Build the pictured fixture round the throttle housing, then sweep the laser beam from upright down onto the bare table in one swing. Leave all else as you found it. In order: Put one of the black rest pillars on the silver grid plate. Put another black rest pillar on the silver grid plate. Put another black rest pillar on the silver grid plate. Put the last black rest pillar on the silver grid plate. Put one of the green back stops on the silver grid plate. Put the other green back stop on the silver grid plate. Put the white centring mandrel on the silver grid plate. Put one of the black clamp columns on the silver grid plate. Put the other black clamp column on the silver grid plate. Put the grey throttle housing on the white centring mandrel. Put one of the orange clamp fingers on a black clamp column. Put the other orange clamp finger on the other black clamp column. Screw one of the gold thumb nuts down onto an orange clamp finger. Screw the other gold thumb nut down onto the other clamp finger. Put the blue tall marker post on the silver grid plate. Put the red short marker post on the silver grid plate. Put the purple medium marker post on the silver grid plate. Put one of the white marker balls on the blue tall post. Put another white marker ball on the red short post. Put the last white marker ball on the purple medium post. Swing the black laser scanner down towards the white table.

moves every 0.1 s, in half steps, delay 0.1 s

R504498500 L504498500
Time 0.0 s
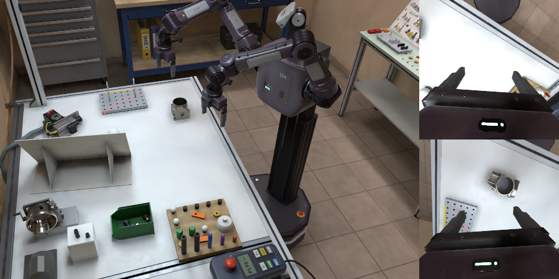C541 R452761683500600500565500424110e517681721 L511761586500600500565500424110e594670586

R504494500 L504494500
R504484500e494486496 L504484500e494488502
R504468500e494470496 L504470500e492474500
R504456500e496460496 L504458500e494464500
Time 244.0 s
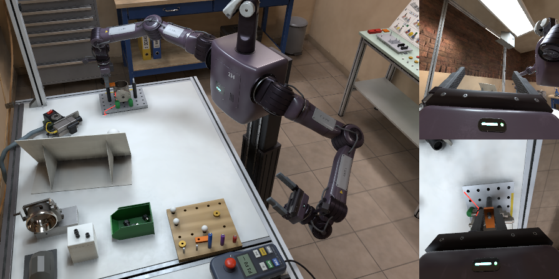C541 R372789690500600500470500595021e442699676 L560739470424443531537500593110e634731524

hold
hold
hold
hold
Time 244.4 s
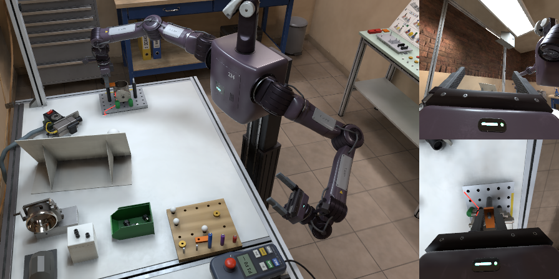C541 R372789690500600500470500595021e442699676 L560739470424443531537500593110e634731524

hold
R504498500500500500511
R504498502
hold
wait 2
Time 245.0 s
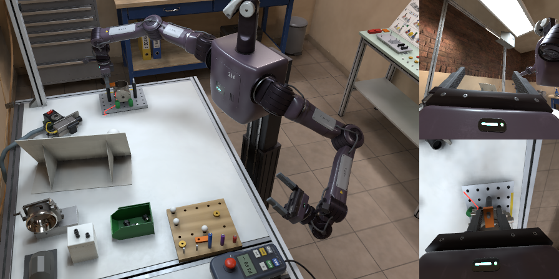C541 R372789690500600500470500595032e442699676 L560739470424443531537500593110e634731524

hold
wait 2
R500498498
hold
R502498498
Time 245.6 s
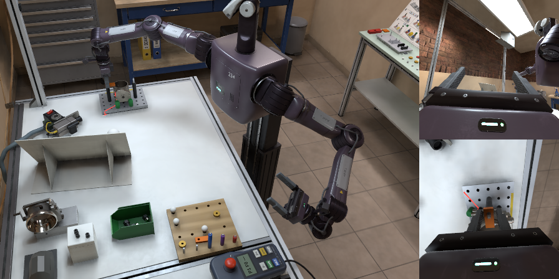C541 R372789690500600500470500595032e442699676 L560739470424443531537500593110e634731524

hold
hold
R502478500
R502460496500498500500
R505452484500492502500
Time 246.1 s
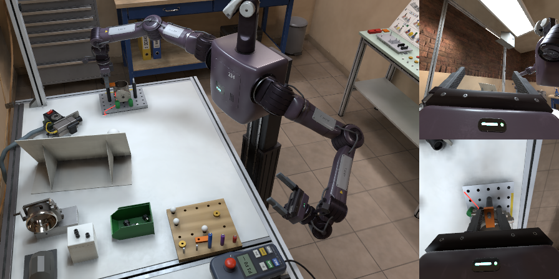C541 R372788690500600500470500595032e442698676 L560739470424443531537500593110e634731524

R510452467500484506500
R514460435499472510500
R518470403499460514500
R521474383497452516500
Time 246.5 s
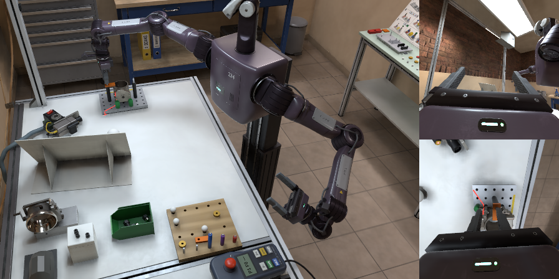C541 R373779682496600500458499591032e448697683 L560739470424443531537500593110e634731524

R522474377497448518500
R526474375497444518500
R534476376497444514500
R540478378495446512500
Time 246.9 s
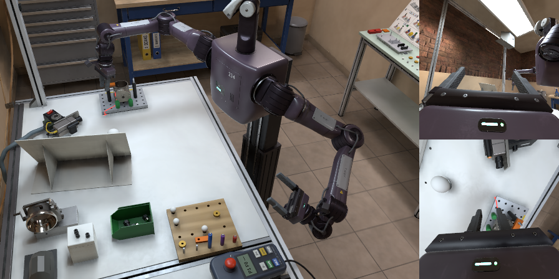C541 R379772652482598493424491564032e456700690 L560739470424443531537500593110e634731524

R546478377495444510500
R554478381495442510500
R557476383496442508500
R563478388496444508500
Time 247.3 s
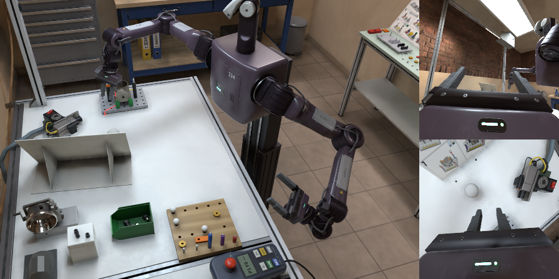C541 R389767626479596483405484527032e454699689 L560739470424443531537500593110e634731524

R567478390496442508500
R573478396494442506500e481480483 Le500500498
R578478401494442506500
R580476407494442508500
